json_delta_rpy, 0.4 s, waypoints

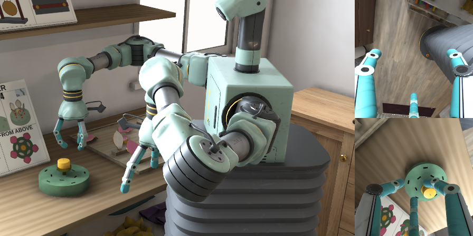R 491 -300 126, -4 5 -100, 40 91 3, 47, tips 0 -32 147, 27 16 146, -27 16 146. L 270 267 288, 0 0 -100, 0 -100 0, 142, tips 0 82 147, 71 -41 147, -71 -41 147. Base. Camera 371 1390 862, -11 -93 -35, -99 10 6

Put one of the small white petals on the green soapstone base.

{"right": {"position": {"x": -44.9, "y": -74.8, "z": -1.7}, "rotation": {"roll": 6.1, "pitch": -2.6, "yaw": 43.1}, "thumb": {"thumb_x": 0.0, "thumb_y": 0.0, "thumb_z": 0.1}, "index": {"index_x": 0.1, "index_y": 0.0, "index_z": -0.1}, "middle": {"middle_x": -0.1, "middle_y": 0.1, "middle_z": -0.1}}, "left": {"position": {"x": 0.1, "y": -0.3, "z": 0.0}}}
